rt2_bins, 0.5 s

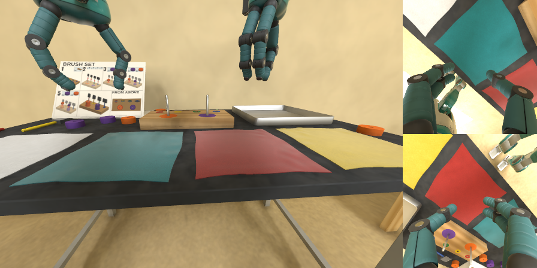R 480 -115 176, 0 0 -100, -76 64 0, 48, tips 0 -33 144, 12 32 146, -12 32 146. L 446 190 159, -1 1 -100, 76 -65 -1, 58, tips 0 39 145, 12 -36 146, -12 -36 146. Base. Head 0 20. Camera 192 0 152, 94 0 -34, 0 -100 0

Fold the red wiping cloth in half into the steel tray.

0 140 100 111 128 127 191 134 128 123 129 128 133 129 128 133 129 147 59 115 127 126 190 136 128 128 128 128 128 128 128 128 128 128 128 128 128 128
